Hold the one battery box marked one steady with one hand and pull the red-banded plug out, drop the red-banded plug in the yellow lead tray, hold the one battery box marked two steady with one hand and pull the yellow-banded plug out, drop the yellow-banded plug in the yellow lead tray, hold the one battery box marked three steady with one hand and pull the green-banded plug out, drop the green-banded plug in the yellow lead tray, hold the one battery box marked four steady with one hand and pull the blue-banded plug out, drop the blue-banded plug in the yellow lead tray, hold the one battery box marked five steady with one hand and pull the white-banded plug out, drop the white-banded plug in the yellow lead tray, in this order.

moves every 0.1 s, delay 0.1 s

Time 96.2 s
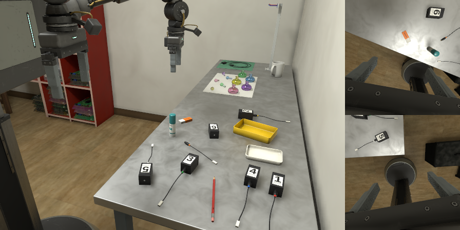C525 R439549393500600500481500402110e436474333 L502567509500600500481500402110e460489551

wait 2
R500500500500502500500
R501501500500505500500
R501501500501509501500
R502502500501513501500
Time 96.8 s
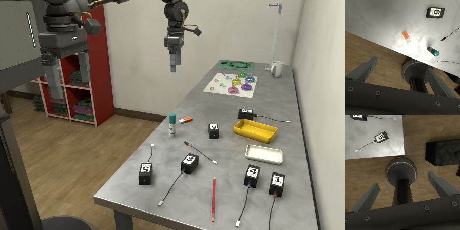C525 R440549393500600500476500403110e436474332 L502567509500600500481500402110e460489551

R503502499502517502500e498501495
R504503499502520502500
R504503499502524502500
R505504500502527502500e498503494
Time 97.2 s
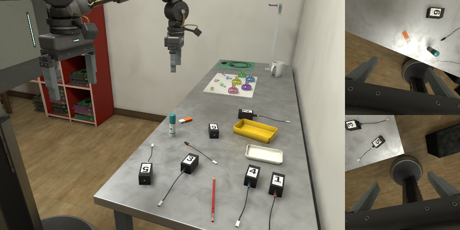C525 R441550393497600503451501413110e436476331 L502567509500600500481500402110e460489551

R506504499502530503500e497502494
R507505498502534504500e496502492
R508505498502537504500e497504492
R509506497502540505500e497505491
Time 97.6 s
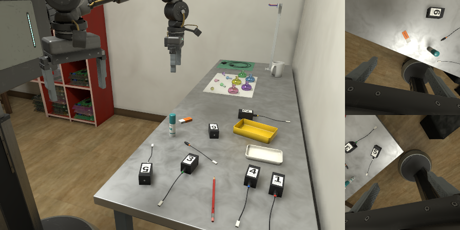C525 R444552392495600507419500442110e435477328 L502567509500600500481500402110e460489551

R510506497502542505500e497506491
R511507496502544506500e496506489
R512508496502546507500e496506490
R513508495501547508500e496505490
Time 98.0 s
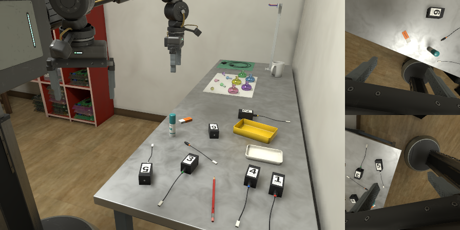C525 R448554391492599513400493496110e434479324 L502567509500600500481500402110e460489551

R513509494501549508500e496507490
R514509493501550508500e496508490
R514509492501551509500e495507489
R515509490500552510500e495506489
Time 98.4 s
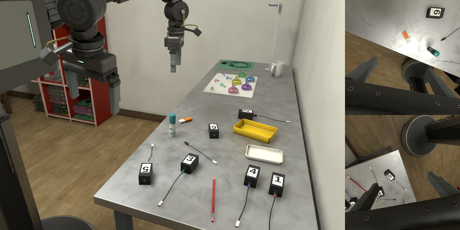C525 R453558389492598519420482558110e432481320 L502567509500600500481500402110e460489551

R515510489500552511500e495507489
R515510489500552511500e495507489
R515511488501551511500e494507489
R516511486501551511500e494507490
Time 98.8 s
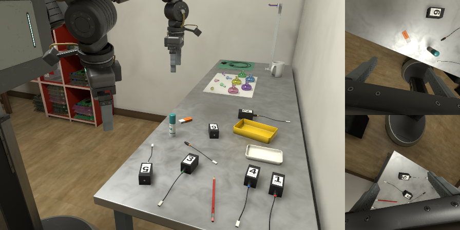C525 R459562385493597525479474594110e430484316 L502567509500600500481500402110e460489551

R515511485500549511500e494507489
R515511485500548512500e495508490
R514511485501546512500e494506490
R513511485501544511500e494505491
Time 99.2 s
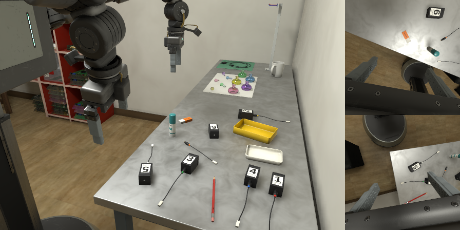C525 R465566379495595530543475587110e428487312 L502567509500600500481500402110e460489551

R512510484501542511500e494505491
R511510484501540510500e495506493
R511510484501538510500e494504492
R510509485501535509500e495505493
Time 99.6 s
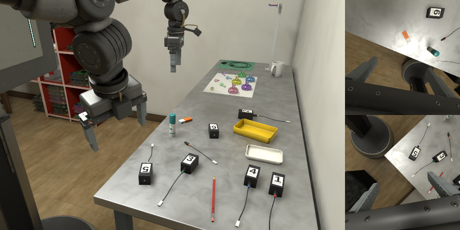C525 R469570373498595532585484551110e426489309 L502567509500600500481500402110e460489551

R509508486501532509500e496504494
R507508487501528508500e496503495
R506507488501525507500
R506505490501521505500
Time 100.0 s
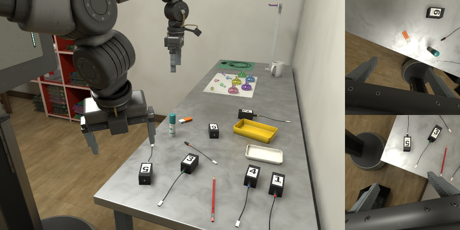C525 R473573368501594534599494514110e424490307 L502567509500600500481500402110e460489551

R504504492500517505500e498503497
R503504493500514504500e498500498
R503503495500510503500e499499499
R502502497501507502500e499500499
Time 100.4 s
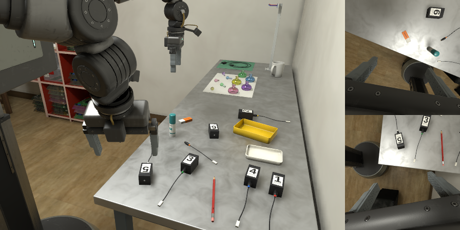C525 R474575365503594534600499494110e424491306 L502567509500600500481500402110e460489551

hold
R500500499500501500500
hold
hold
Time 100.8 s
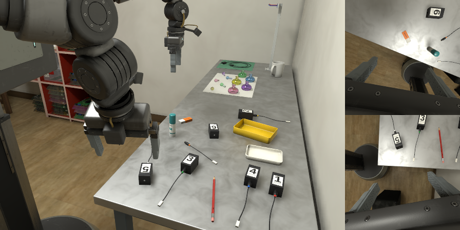C525 R474575364503594534600500491110e423491306 L502567509500600500481500402110e460489551

hold
L496501486499504500460e501493495
L492502470497509500460e503486488
L488503453495514500460e505479480
L485503444494516500468e508482475
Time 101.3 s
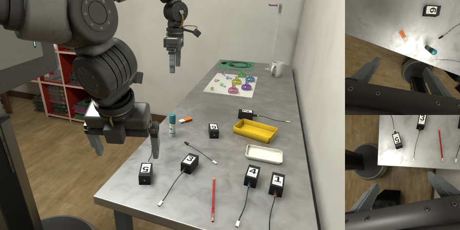C525 R474575365503594534600500491110e423491306 L500568502500600498474498403084e461484547

L484504439493518500500e511490473
L483504438493518499500e513500474
L483505438493519499500e515507473
L484505439493518498500e515508472
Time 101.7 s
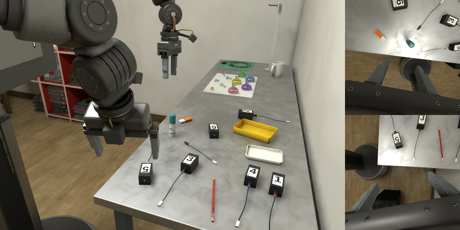C525 R474575364503594534600500491110e423491306 L494569479499599490453491412060e466483536

L484505438493518498500e515507469
L484504437492518498500e513505468
L483504437492518497500
L484505438493518497500
